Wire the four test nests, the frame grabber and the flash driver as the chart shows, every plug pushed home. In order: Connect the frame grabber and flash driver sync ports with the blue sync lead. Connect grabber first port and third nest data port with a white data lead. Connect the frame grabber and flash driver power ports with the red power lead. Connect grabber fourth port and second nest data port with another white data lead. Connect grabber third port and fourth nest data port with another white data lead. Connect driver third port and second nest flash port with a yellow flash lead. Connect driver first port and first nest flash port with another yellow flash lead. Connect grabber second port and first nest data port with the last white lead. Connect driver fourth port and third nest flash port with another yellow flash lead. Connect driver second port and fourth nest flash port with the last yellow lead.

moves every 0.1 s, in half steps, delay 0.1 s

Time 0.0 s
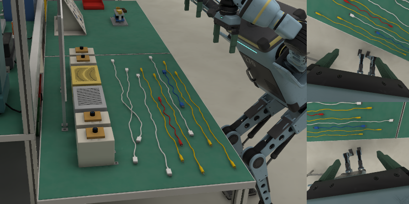C527 R553642753499600500462500592110e549624821 L573644645500600501463499593110e638625622

hold
R500494500 L500494500
R501480502e505482501 L503480501e501484502
R503464501e508464502 L503464501e502468503
R503452501e509454499 L501450502e501456506
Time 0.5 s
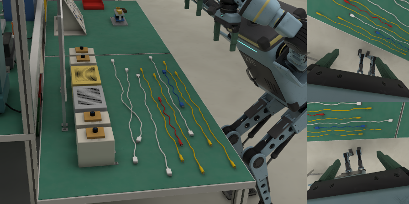C527 R553638753499600500462500592110e550620821 L573639645500600501463499593110e638621622

R500450500e508454498 L500448500e501454509
R500450500e509454499 L500450500498500501500e502452508
R500456500e507456500 L500458500e503458505
R500460500e507458500 L500460500500500500500e500460504
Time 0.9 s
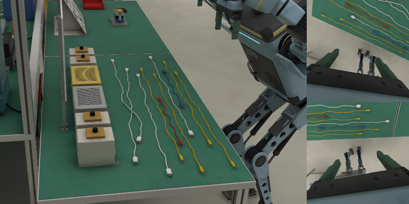C527 R553627754499600500462500592110e552610821 L574628645499600500463500593110e639611624

R499462498e505460501 L497462499e500460504
R496472498e502464503 L497472499e503464501
L497490499e502480499
L499500498502500499500
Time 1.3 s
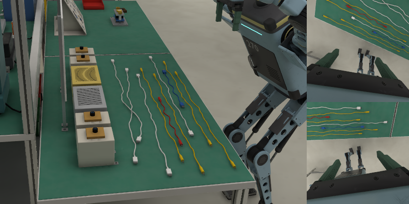C527 R553621753499600500462500592110e552603822 L573622645499600500463499593110e639604625

hold
L500498500
hold
R500500500500500500493 L500500500498500501494
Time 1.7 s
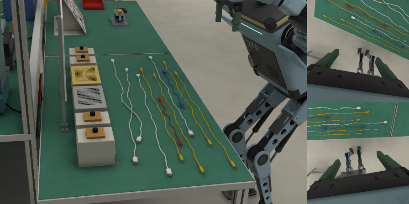C527 R553621753499600500462500592110e552603822 L573623645500600501463499593110e639604624

R496508500501508502500 L495506503498494501500
R491518501500516504482 L491514508498488504482
R485526502500524507500 L484524512496482505500
R479532500500532507488 L479532515494476506486
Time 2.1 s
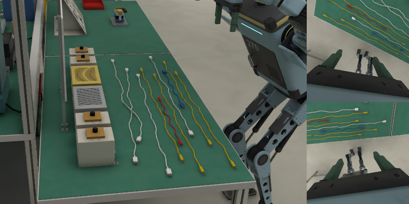C527 R551625753496600501472498596091e552604823 L571626646497600499455500589092e639605624

R479536500501536509500 L475536517494472506500
R478536501501538509487 L476538519493470508487
R478536501501538509500e502502511 L476538519493470508500
R480536502501536509488e502500508 L475538517493470508488
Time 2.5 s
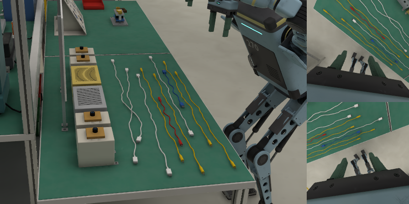C527 R546633754491600503500497600066e552605825 L566634650493600493437501577065e637606625

R480536502501536509500e501502506 L473540518492470507500
R478538501501538509490 L474542520492470507490e484496512
R478540501502538511500 L474544520492470507500e484496512
R480544502502536511492 L475546517492470507493e479500512
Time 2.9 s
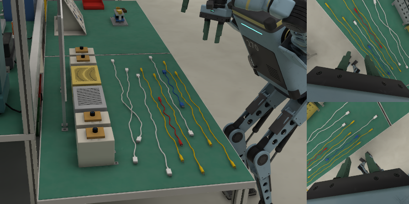C527 R542641754485599507528497596044e551606825 L560643654491598485421502561043e633605627

R480550502502536508500 L475554517492470507500e475504512
R479554503502538508496 L475558517492470507496
R479556503504538507500 L476560519491470505500
R479562503504536507500 L476564519493470504500
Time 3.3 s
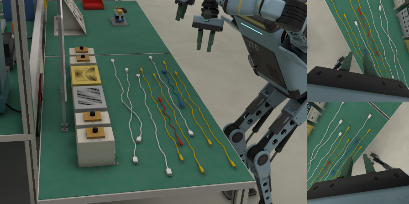C527 R537653755482597514554498584032e550609824 L555656658491597477409501541032e626607630

R480568505507536508500 L476570519490470503500
R481572504507536508500 L477574516490470503500
R481576504506538506500e485518479 L476578519490470503500e454516532
R481576504506538506500 L476578519490470503500
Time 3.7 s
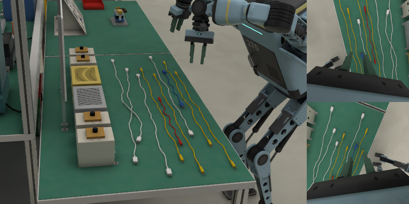C527 R533668755482595524575498566032e546613820 L550672662496595469402502519032e616610636

R481576504507536508500 L478578518490470503500
R481580504508536507500 L480582517492472502500
R481582504507536505500 L479584515492474502500
R483588503507536505500 L481584516491474501500
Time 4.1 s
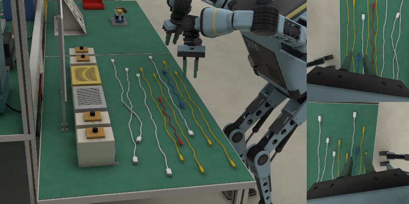C527 R528688756486593535592499539032e542620814 L545693666503592462400501495032e605618643

R486594504507536505500e484540468 L486580512493478500500
R488594503506534503500e485542467 L489572509494482501500
R491576501504526502500 L492558507496486500500
R494554501504516502500 L494540506497490499500
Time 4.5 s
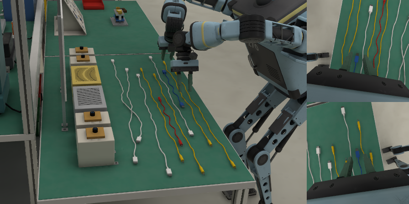C527 R526705757492591541598499519032e539629807 L543706668508591459402501482032e598627649

R497526502 L497518502
R500510500500502500500 L500506500
hold
hold
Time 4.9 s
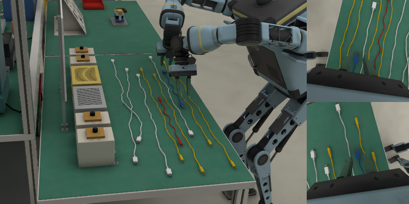C527 R526709757493591542599500516032e539631806 L542708668509590458402501480032e597629650

R497522506500498500494 L497522511500500500494
R495544512500496500491 L495544519500502500491e486518520
R496550514500496500500 L495554519e487526517
R497542511500496500500 L496546514e489524513
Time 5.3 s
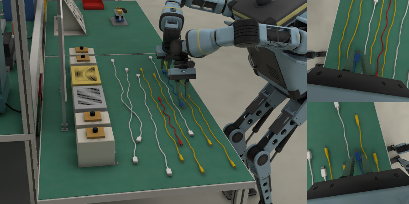C527 R525716759493591542598500518023e538635807 L542716671509590458402501481023e594633653

R498532504 L500536507499500503500e492518507
R501524502 L499526503
R499512498 L500514500
R500506500
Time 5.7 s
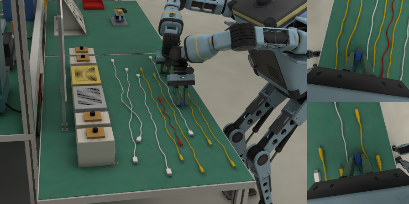C527 R525720760492591542598500519023e537638806 L541721672507590458402499481023e593636654

hold
hold
R500506500500500500477 L500506500502500499477
hold
hold
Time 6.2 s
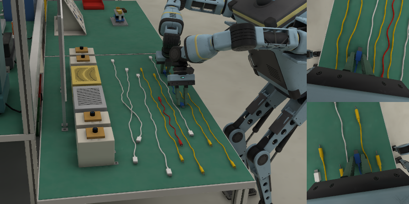C527 R525720759491590542598501519015e537638806 L542721672508590458402500481015e593636654

R498506501499500498500
R497494499499498498500 L497492499500502500500
R496472500499494498500 L496470500500504500500
R494450497500486500500 L494448506500510500500
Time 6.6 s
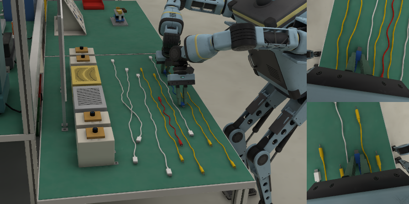C527 R524718759492591541598500521015e538637807 L541719672508590458402500483015e593635654

R492438493500474500500 L493436516500520500500
R489444493500466500500e508460507 L491440521500526500500
R484450493500464500500 L488446523500528500500
R484458493500462500500 L488456523500530500500
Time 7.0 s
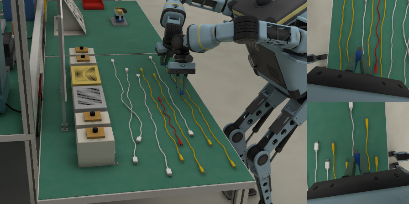C527 R522706758482591538590500543015e539629809 L539706676500591458400500500015e595627654

R485466490500462500500 L487466521500530500500
R487470489500462500500 L488472523500528500500
R485474490500464500500 L488474523500528500500
R486476492500464500500 L488476523500528500500
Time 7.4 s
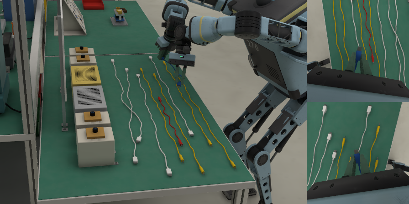C527 R519699756472591532575500566015e540625812 L537699681490590458402500522015e596623655

R486478492498462501500 L487478521500528500500
R487482494498462501500 L488482519500528500500
R486488496500464500500 L488488516500530500500
R485494497500464500500e506492522 L490494515500530500500
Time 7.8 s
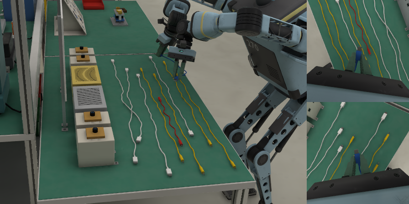C527 R516695755464591523554500584015e541624816 L534695685481590461410500543015e597621655

R486498499500462500500 L492498514500528500500e503494498
R487500501500462500500 L491500512500528500500e503492498
R487500501500462500500 L489500513500528500500
R487500498500462500500 L489500513502528499500
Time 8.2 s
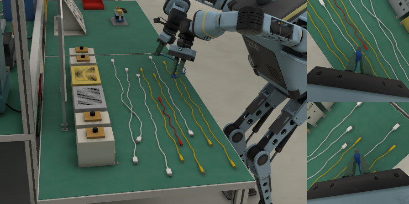C527 R513695755459591512527500596015e543623822 L532695689473590466421500561015e598619654

R489502497500464500500 L489502518501528497500
R492500491498464501500 L488500523500530500500
R492498486498464501500 L485500530500530500500
R493498481500462500500 L484500532500528500500
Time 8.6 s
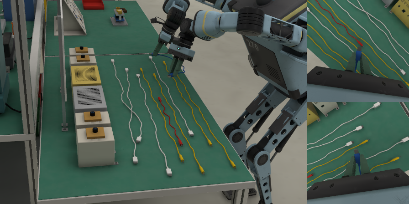C527 R511695753457590500500500600015e543625827 L529695693467591473436500577015e598620654

R494498478500462500500 L483502535500528500500
R496498477500464500500 L483500535500528500500
R497498479500466500500 L483500535500528500500
R499498482500470500500 L487500529500524500500
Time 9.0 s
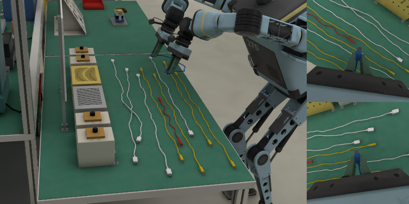C527 R510694748459591489472500596015e543626829 L526695701462591480454500589015e596622656

R499498487499478498500 L490500522500516500500
R499500491499488498500 L494500513500510500500
R499500498500494500500
R500500500
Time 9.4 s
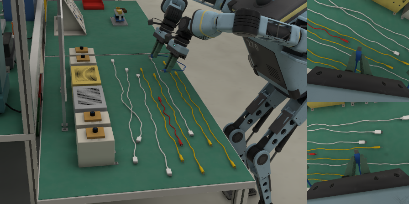C527 R509694746461591484462500592015e543627829 L524695704461591484462500593015e595623657

hold
hold
B501501500
B504504498
B509509496
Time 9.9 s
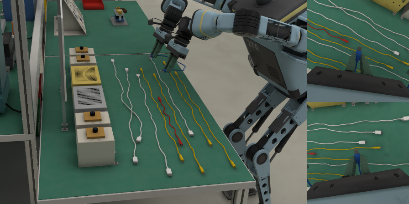C527 R509694746461591484462500592015e543627829 L524695704461590484462500593015e595623656

B513514494
B517518492
B522523490
B525526488
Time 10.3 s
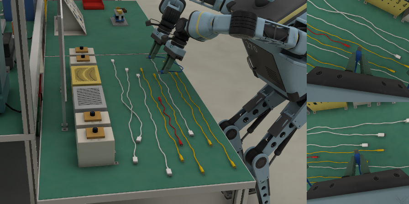C527 R505694740461591485464500593015e541627822 L519695697460590485464500593015e588623648

B528529487
B531532486
B533534485
B535535484
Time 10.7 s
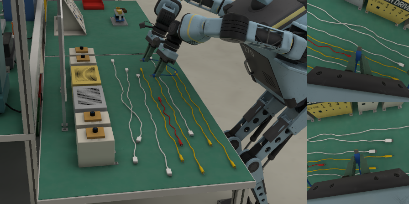C527 R498694728460591487468500595015e537627809 L510695686460590486468500595015e577623634

B536537484
B535537484
B535536484
B535536483
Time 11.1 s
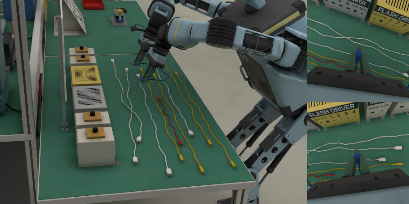C527 R488694716459591489473500596015e531627795 L498695672459590488473500596015e563623617

B533534484
B531532486
B529529487
B526527488
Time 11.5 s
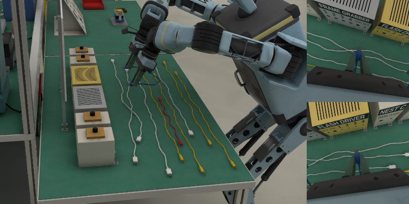C527 R479694705459591490477500597015e526627782 L487695662459591490477500597015e549623604

B522523490
B518519492
B514514493
B510510495
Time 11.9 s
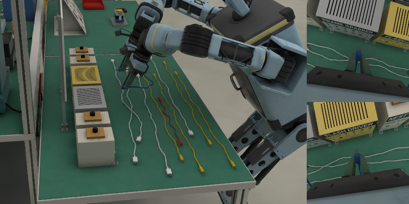C527 R473694699459591492479500598015e522627775 L480695655458591492480500598015e541623596

B505505498
hold
hold
hold
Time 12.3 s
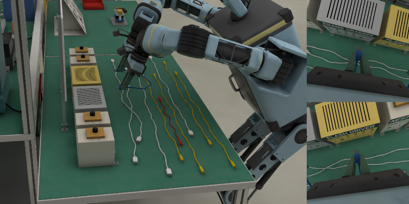C527 R472694698459591492480500598015e521627774 L479695654458590492480500598015e539623595

hold
hold
R495510499 L490520499
R488522500 L480542498
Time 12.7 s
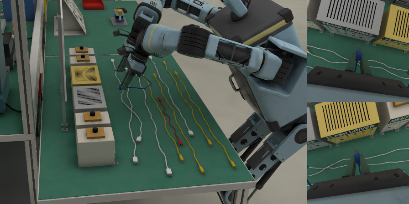C527 R472695698459591492480500598015e521627774 L478696654458591492480500598015e539624595

R483534498500502500500 L470564496
R480534498 L466572494500502500500
R485530497 L471562494
R489520497 L478540494
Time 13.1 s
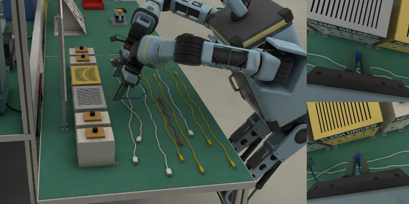C527 R468702698459591492481500598015e519631771 L472710653459591492481500598015e536633598

R495510499 L487520498
R498502501
hold
hold
R500500500 L489500497
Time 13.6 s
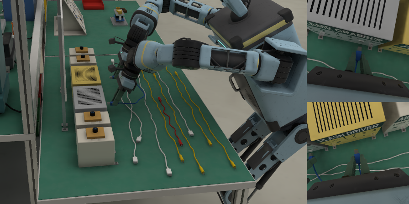C527 R467703698459591492481500598015e519632771 L470713653458590492481500598015e535635598

L479498496
L479500496
L485500497
L487500498
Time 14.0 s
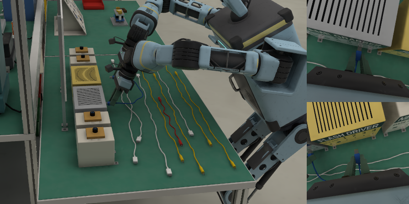C527 R467703698459591492481500598015e519632771 L466713652458591492481500598015e535637599

L487498498
hold
hold
hold
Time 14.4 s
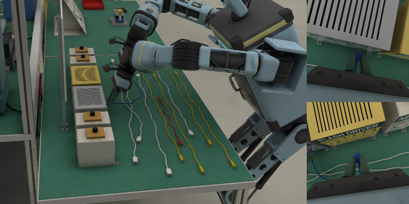C527 R468703698459591492481500598015e519632771 L465713652459591492481500598015e535638600

L484500496
L476500495499500503500
L471500494
L465500492500500507500
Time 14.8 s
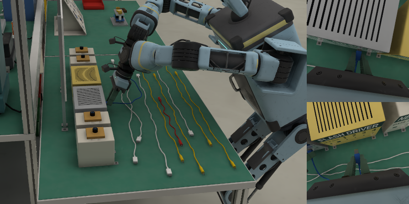C527 R468703698458591492481500598015e519632771 L464713652460591492481500598015e535639601

L467500491
L473500493
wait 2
L488500495499500503500
L499500498500500500510
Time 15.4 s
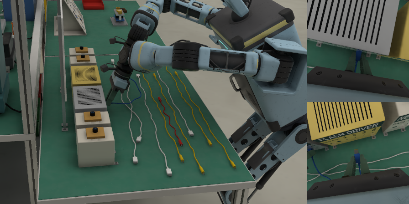C527 R468703698458591492481500598015e519632771 L463713652459591492481500598015e535639601

L502500499500500500508
hold
hold
hold
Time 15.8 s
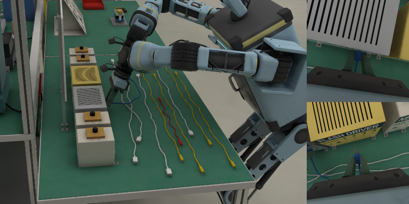C527 R467703698459591492481500598015e518632771 L463713652460591492481500598023e534638601

hold
L500498500
L506482499
R500500496 L514466496
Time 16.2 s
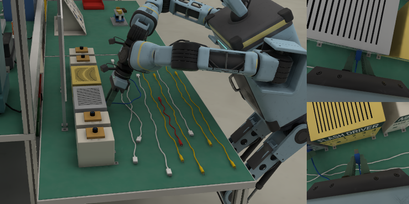C527 R467703698459591492481500598015e519632771 L464711652459591492481501598023e535637600

R501500478500502500500 L527452487
R503504461 L542448473e520448454
R503506450 L558460460
R499508447 L565476457
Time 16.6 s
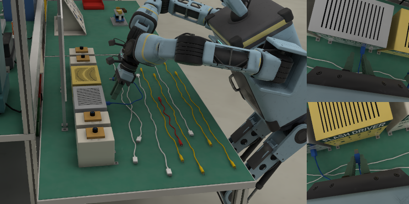C527 R468704691459591492481500598015e516632765 L472701646459591492481500598023e539628591

R490522455 L559490466
R478534466 L544496477
R477536481 L525500488
R482528492 L510500497
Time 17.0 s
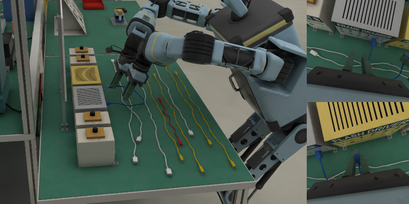C527 R464710683459591492482500598015e512636756 L482700641459591492481500598023e543624582

R490516499
hold
L500500500
hold
R499500498
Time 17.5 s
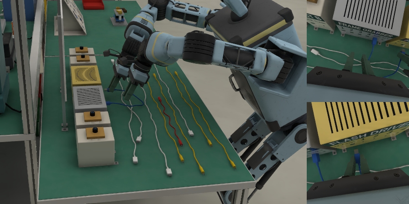C527 R463712683459591492481500598015e512637756 L482700641459591492481501598023e543624582

R489498493e497494490
R480498486500498500500e496496481
R479498487
R483500491
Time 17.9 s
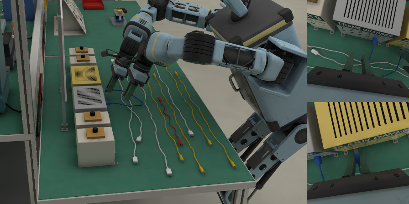C527 R460712681459591492481500598015e511637753 L482700641460591492481501598023e543624582

R486500496
R489500497
R490500499
hold
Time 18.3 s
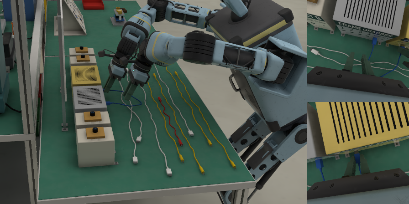C527 R458712680459591492481500598015e511637751 L482700641459591492481501598023e543624582

hold
hold
R487500498499500503500
R479500496
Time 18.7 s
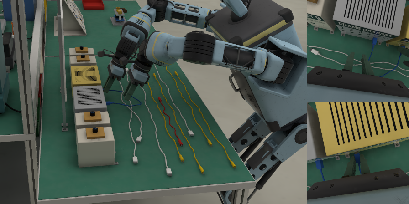C527 R457712680459591492481500598015e511637751 L482700641459591492481501598023e543624582

R474500494499500505500
R469500495
R472500495
hold
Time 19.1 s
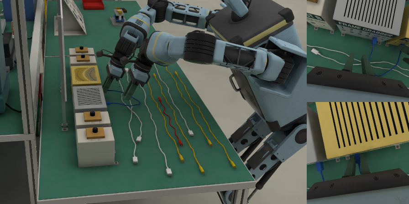C527 R456712680459591492480500598015e511638750 L483699641459591491481501598023e543624582

hold
hold
R487500498499500503500
R500500500500500500510
R502500499500500500508
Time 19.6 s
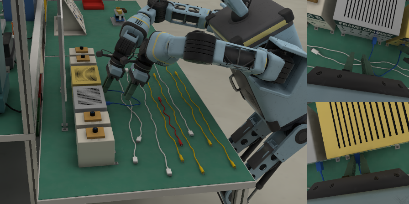C527 R456712680459591492480499598019e511638750 L482700641459591492481501598023e543624582

hold
hold
hold
hold
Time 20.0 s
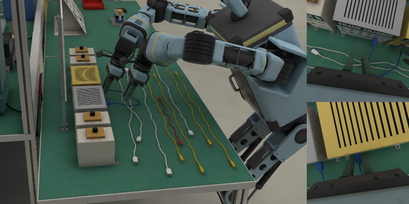C527 R456712680459591492480499598023e511638750 L482700641459591492481501598023e543624582

R501496502 L501500497500498500503
R507476508500504500500 L506500483500494500500
R511456519500508500500 L512500465500488500503
R515450549500518500500 L517500449500480500500
